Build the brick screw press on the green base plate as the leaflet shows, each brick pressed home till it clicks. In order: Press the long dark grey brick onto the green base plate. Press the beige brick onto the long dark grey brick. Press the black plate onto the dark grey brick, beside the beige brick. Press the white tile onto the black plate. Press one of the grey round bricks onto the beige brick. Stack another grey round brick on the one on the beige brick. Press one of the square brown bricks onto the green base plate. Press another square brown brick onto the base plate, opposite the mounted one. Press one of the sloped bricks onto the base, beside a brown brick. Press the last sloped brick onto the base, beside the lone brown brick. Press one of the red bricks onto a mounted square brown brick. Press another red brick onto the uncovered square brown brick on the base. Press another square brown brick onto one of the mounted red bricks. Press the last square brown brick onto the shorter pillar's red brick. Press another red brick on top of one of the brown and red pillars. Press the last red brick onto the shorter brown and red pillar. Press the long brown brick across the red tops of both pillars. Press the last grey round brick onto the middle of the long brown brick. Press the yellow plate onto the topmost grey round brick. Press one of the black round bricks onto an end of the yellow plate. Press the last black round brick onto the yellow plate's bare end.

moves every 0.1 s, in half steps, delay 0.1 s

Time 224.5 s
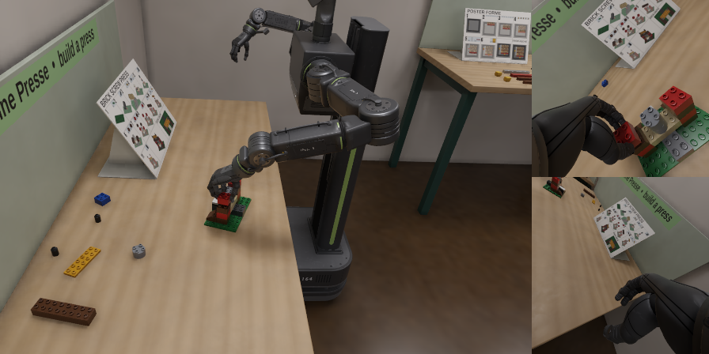C534 R478634688500600500422500437040t513513605i520565605m505565605r491534555l482533550e567603709 L481660460500600500597500475025t513480604i519442605m506442605r491464547l482465542e574595458

L496510500
L498508500504500498500
L498506500
L500506502
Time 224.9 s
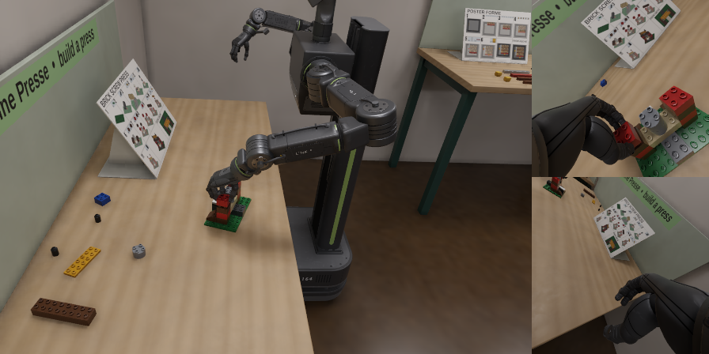C534 R478634688500600500422500437040t513513605i520565605m505565605r491534555l482533550e567603709 L480662460501600503597500475025t513480604i519442605m506442605r491464547l482465542e572596457

L500508500
L502512500
L502514500
L502518500
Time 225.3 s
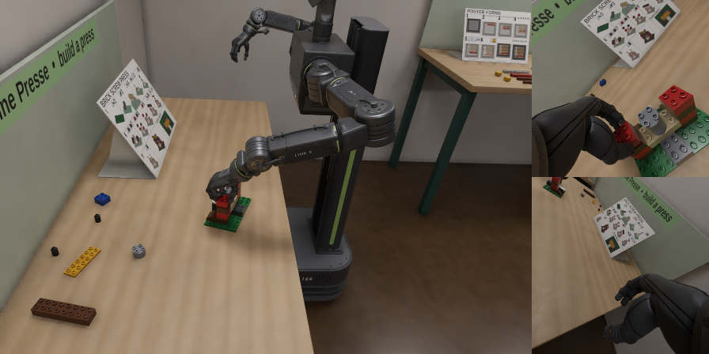C534 R478634689500600500422500437040t513513605i520565605m505565605r491534555l482533550e567603709 L480663460501600504597500475025t513480604i519442605m506442605r491464547l482465542e572596457

L502522500
L500520498
hold
hold
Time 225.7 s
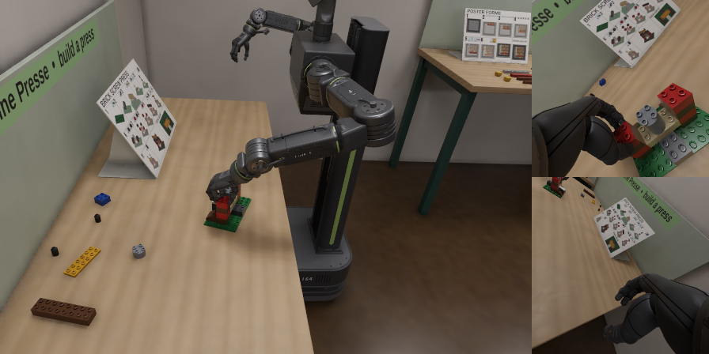C534 R479634689499600500422500437040t513513605i520565605m505565605r491534555l482533550e567603709 L480664460501600503597500476025t512480604i519442605m506442605r491464547l482465542e571596457

hold
L500508500t503473491i499514496m499513496
L500500500t501490498i500505499m500504499
L500500500t500501500i500499500m500499500
Lt500501500i500499500
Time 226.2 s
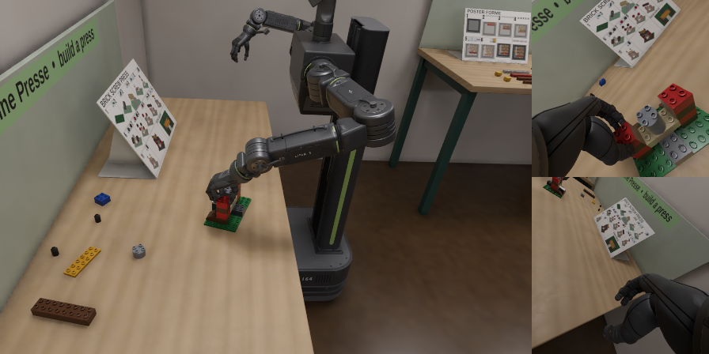C534 R479634689500600500422500437040t513513605i520565605m505565605r491534555l482533550e567603709 L480664460501600503597500475027t512481604i520442605m505442605r491464547l482465542e571596457

Lt500501500i500498500m500498500
L502498500t500501500i500498500m500498500
L502492500t500505500i500494500m500494500r500501501l500501501
L500482500t500506500l501502502
L494468498500506500500t500503500m500497500r500500504l500501503
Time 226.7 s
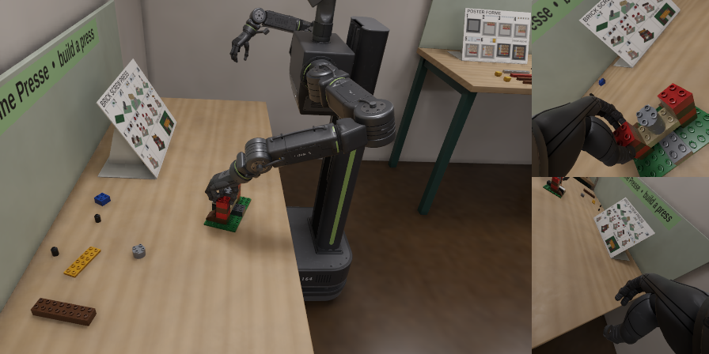C534 R478634688500600500422500437040t513513605i520565605m505565605r491534555l482533550e567603709 L480664460501600504597499475034t512485604i520438605m506438605r491464547l481465543e571596457

L486456495498512498500r500501503l500500504
L473454487498524496500r500501506l500501504
L459456480496532494500t501499500l500500503
L449462474496540494500r500500504
